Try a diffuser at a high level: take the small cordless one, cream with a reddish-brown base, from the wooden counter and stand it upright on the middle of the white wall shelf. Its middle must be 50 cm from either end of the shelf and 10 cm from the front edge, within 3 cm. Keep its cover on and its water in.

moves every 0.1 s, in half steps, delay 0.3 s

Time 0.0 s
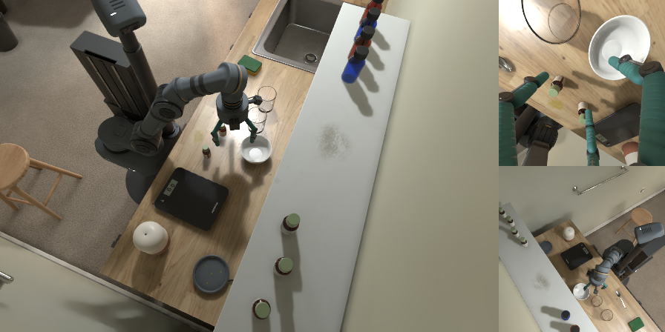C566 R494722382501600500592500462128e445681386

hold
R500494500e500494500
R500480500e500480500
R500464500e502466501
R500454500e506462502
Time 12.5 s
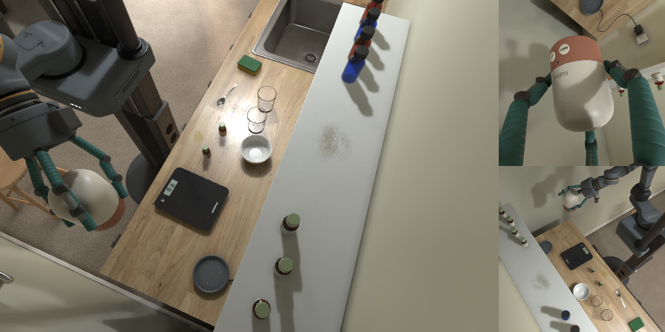C566 R436626282542564436555538574104e360558361

hold
R511492509500496500500
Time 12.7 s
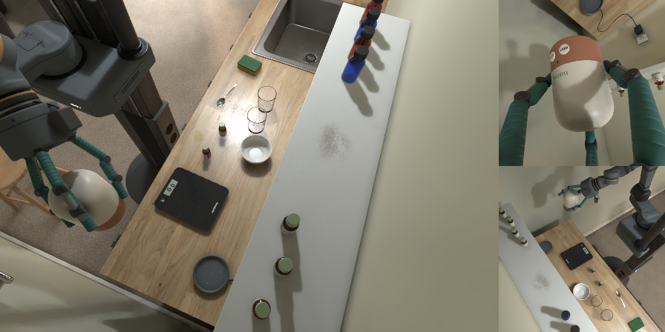C566 R436627282542564436555538574104e360558361

R526486515500492500500
R546478526500486500500
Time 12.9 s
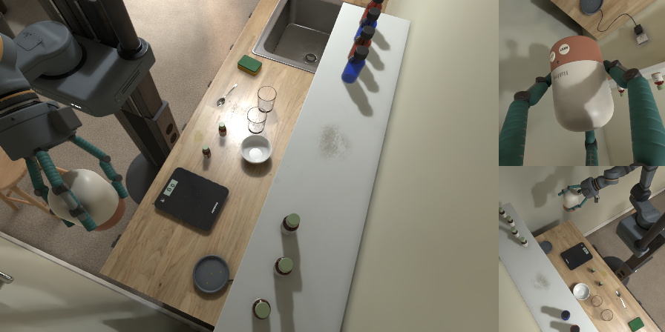C566 R436626282542564436555538574104e360558361

R563474535500482500500
R577472543500480500500
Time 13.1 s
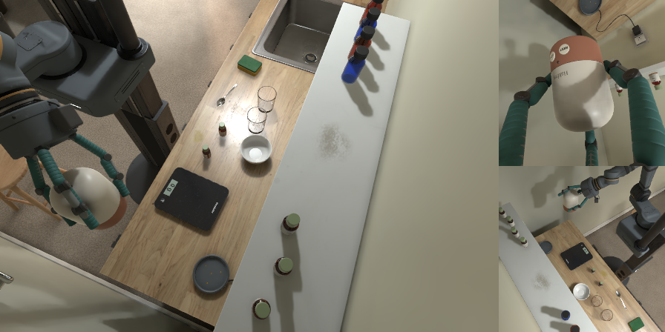C566 R438626283543564437554538575104e360558361

R590472549500480500500
R596474551500480500500
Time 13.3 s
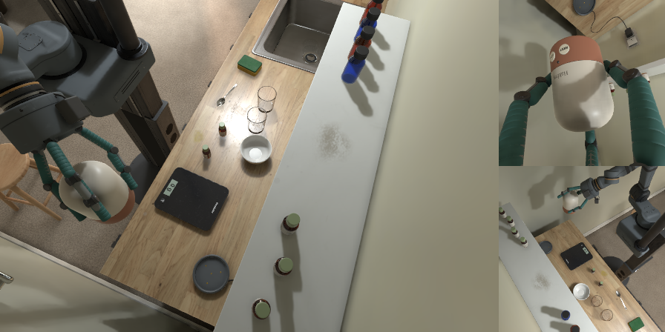C566 R444623286547564440549538579104e361558361

R596478549500480500500
R595480547501480498500
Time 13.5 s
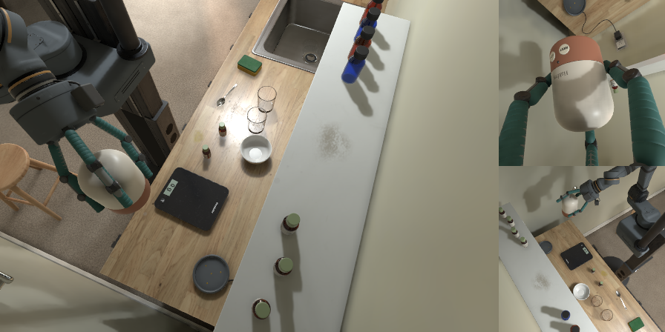C566 R453620291551564443543538582104e364557360

R596482545499482497500
R597484543498484499500
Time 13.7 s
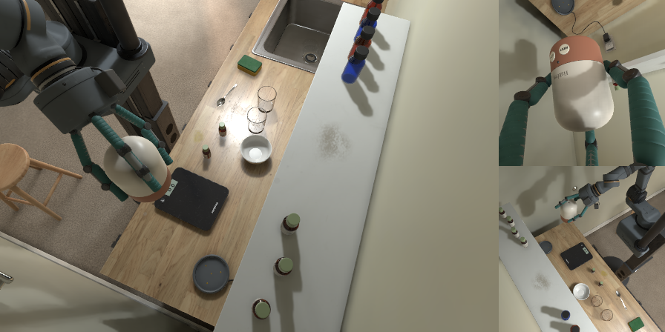C566 R464618297555565448536538585104e369558359

R597488543500484500500
R600490540500484500500
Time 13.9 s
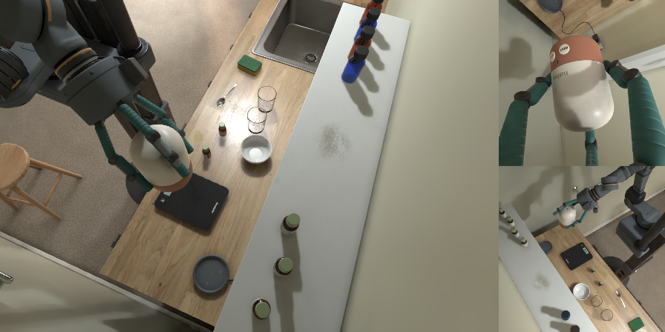C566 R474616302559565452530538588104e375558358

R600490536499486497500
R601490534499488497500
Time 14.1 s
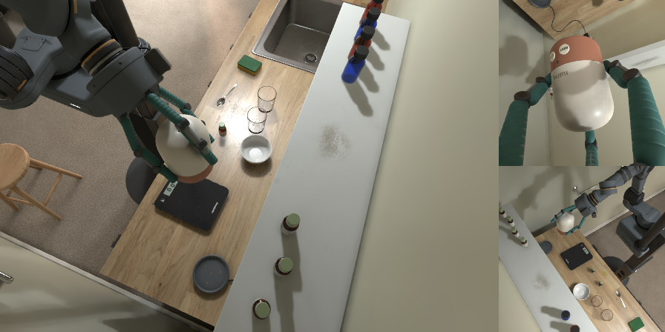C566 R488614307562565456523538590104e386560356

R600490529498488499500
R603492524498488499500
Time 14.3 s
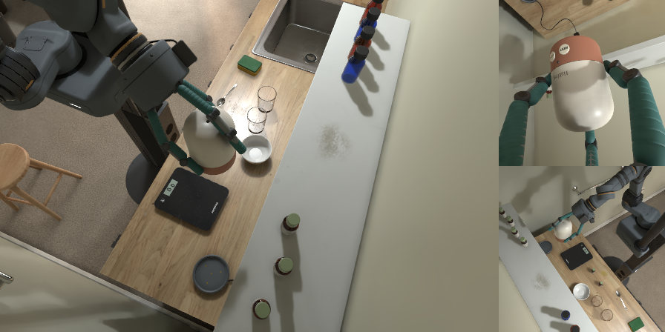C566 R497614310564565459519538591104e390561356

R604494520499490497500
R604496516499490497500
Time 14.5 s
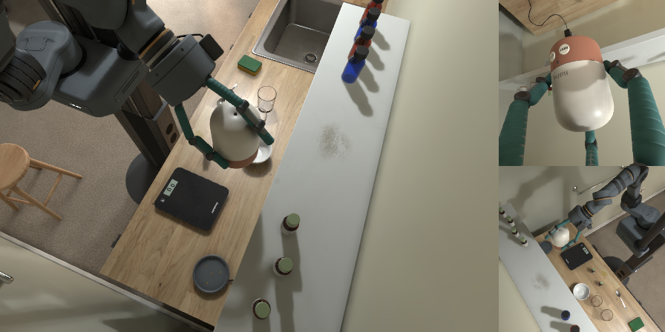C566 R511613314566565463514538591104e405564355

R605498514499490497500
R605502509499492497500
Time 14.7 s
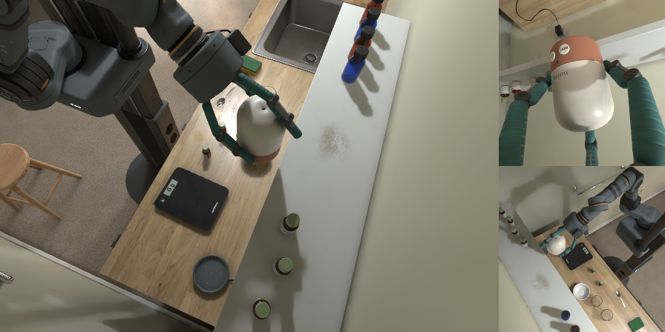C566 R520612316567565465511538592104e410566355

R601508503499494497500
R588516498499496497500
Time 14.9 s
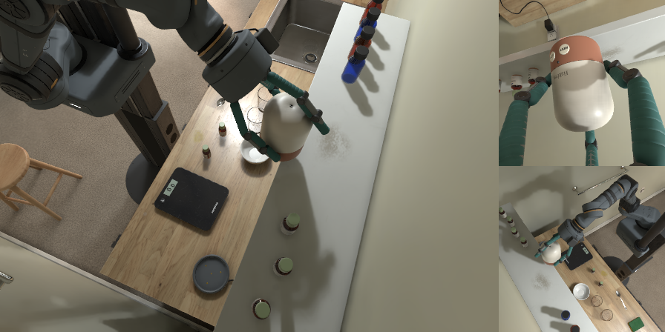C566 R534612318569565469506538592104e426572354

R570520493499498497500
R545520491
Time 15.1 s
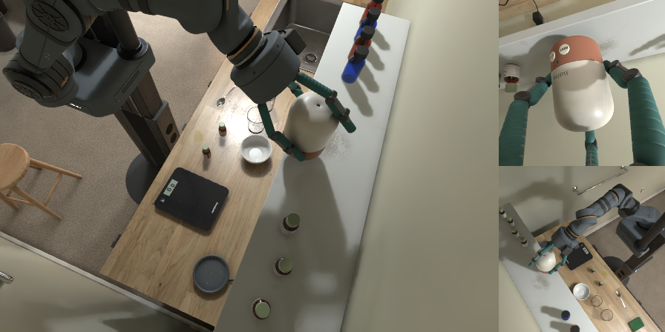C566 R543613319570565470504538593104e432575354

R525516491
R507508494498500499500
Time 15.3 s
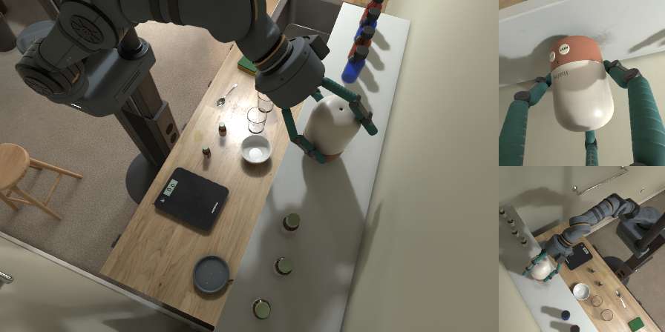C566 R554616318570565472503538593104e447583354

hold
R496498498
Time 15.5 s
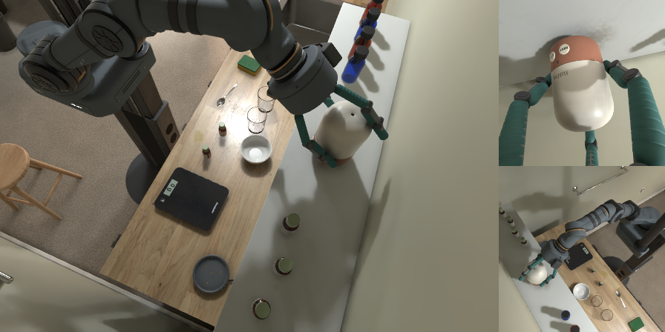C566 R557618318571565471503538592104e449585354

hold
hold
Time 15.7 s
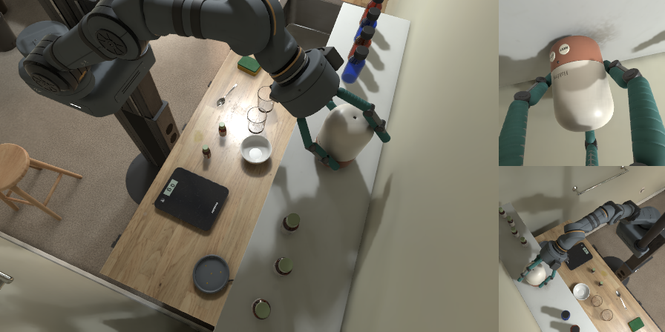C566 R558619317571564471503539592104e450586354

R499498502
R497500501
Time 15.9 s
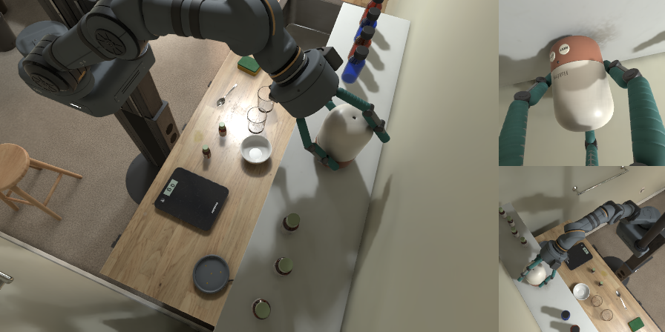C566 R558619317571564471503539592104e450586354

R497504501
R498508499
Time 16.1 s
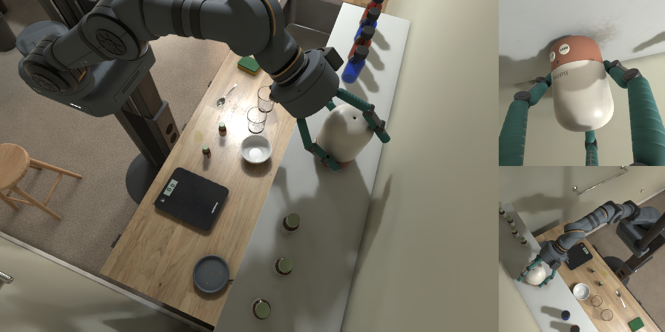C566 R558619317571564471503539592104e450586354

R498510499
R499508502
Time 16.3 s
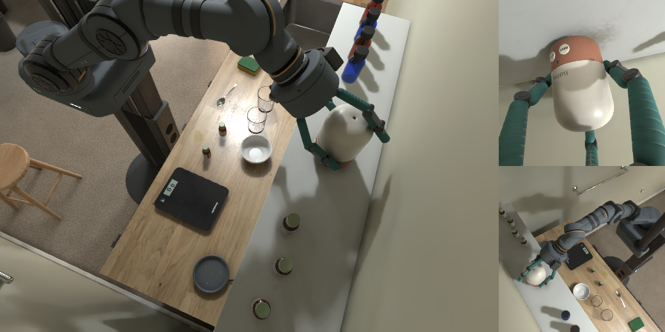C566 R558619317571564471503539592104e450587354

R498508504
R499498502
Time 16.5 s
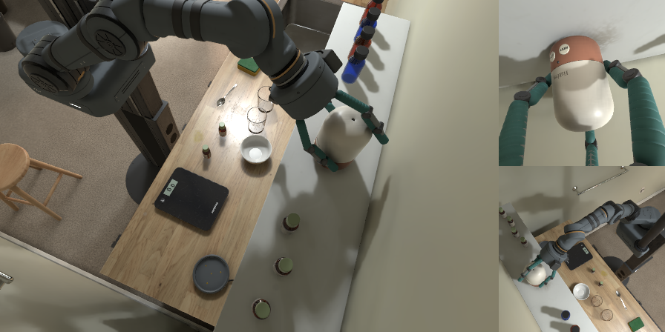C566 R558621317571564471503539592104e450587354

hold
hold
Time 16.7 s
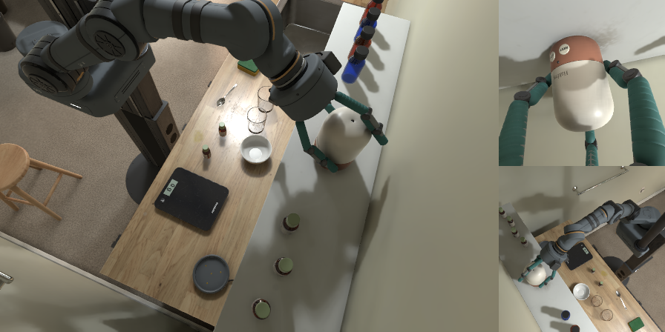C566 R558621317571564471503539592104e450587354

hold
hold
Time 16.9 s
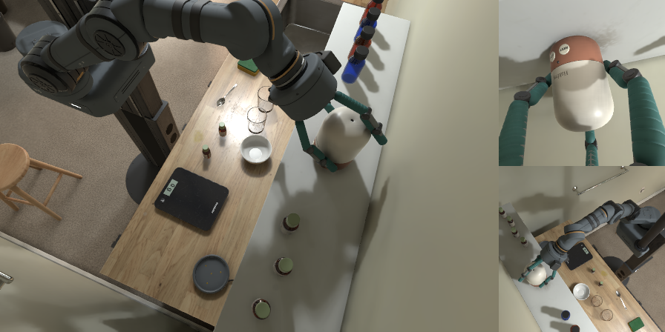C566 R558621317571564471503538592104e450587354

hold
R500498500500500500524
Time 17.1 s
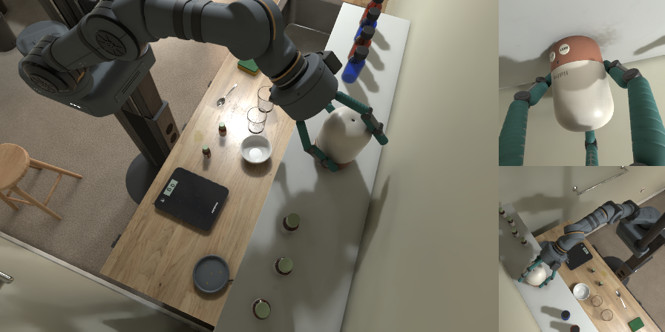C566 R558621317571564471503538592104e450587354

hold
R497500501
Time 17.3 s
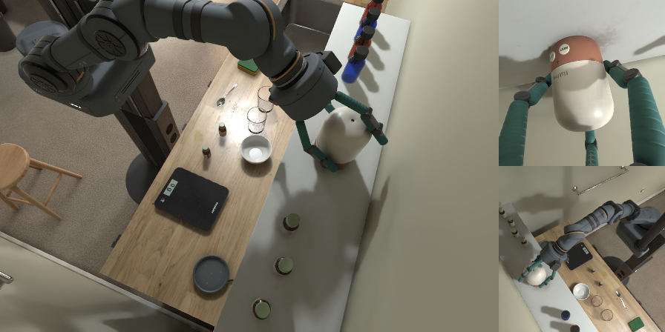C566 R558621317571564471503538592104e450587354

hold
hold
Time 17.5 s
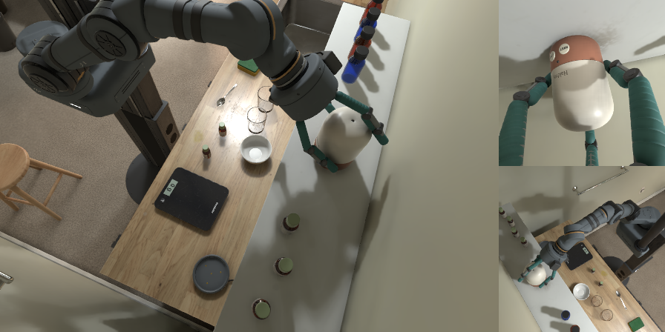C566 R558621317571564471503539592111e450587354

hold
hold
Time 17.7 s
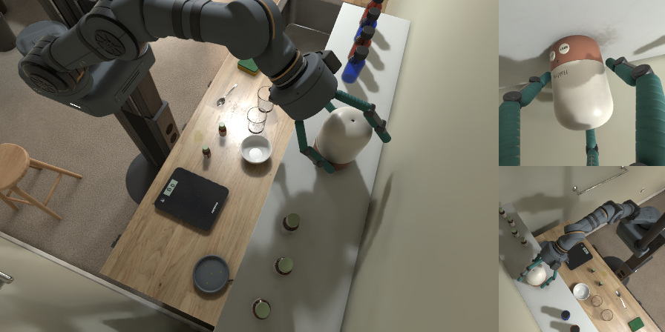C566 R558621317571564471503539592122e450587354

R495494502
R484486506
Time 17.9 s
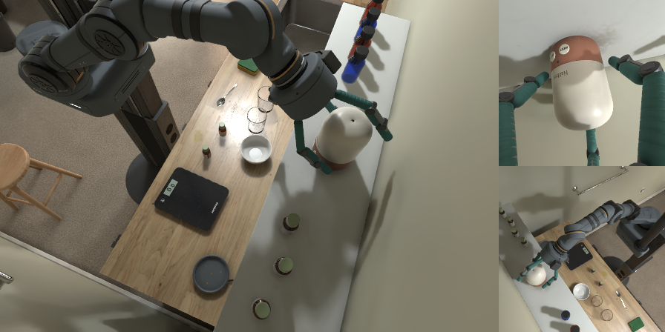C566 R558621317571564471503539592128e450587354

R469474513
R454462517
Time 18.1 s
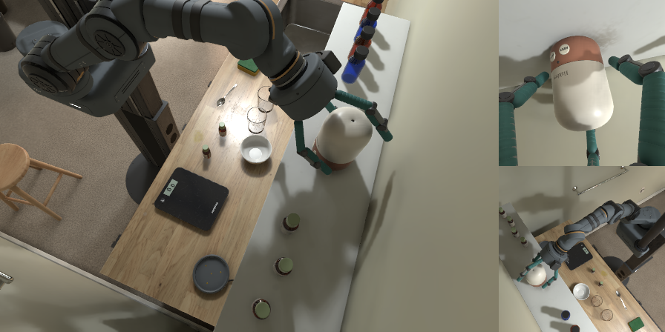C566 R557620317571564471503538592128e449586354

R438452524
R427448528
